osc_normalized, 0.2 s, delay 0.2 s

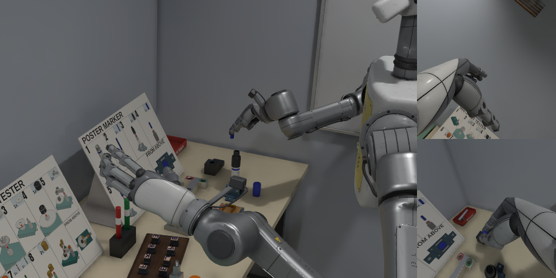R 509 -507 201, 67 6 -74, 9 -100 0, 0, tips 17 39 134, 18 59 136, 7 49 68, -11 46 61. L 530 415 512, 56 -83 3, -76 -53 -38, 104, tips 9 10 133, 25 -112 135, 7 -113 135, -11 -113 131. Base. Camera 189 1508 1069, 18 -90 -41, -98 -21 4

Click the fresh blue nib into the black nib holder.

[-0.046, 0.083, -0.045, 0.003, 0.001, 0.010, 1.00, 0.000, 0.000, 0.000, 0.000, 0.000, 0.000, 0.000, 0.000, 0.000, 0.000, 0.000, 0.000, 0.000, 0.002, -0.001, 0.000, 0.000, 0.000, -1.00, 0.000, 0.000, 0.000, 0.000, 0.000, 0.000, 0.000, 0.000, 0.000, 0.000, 0.000, 0.000, 0.000, 0.000, 0.000]
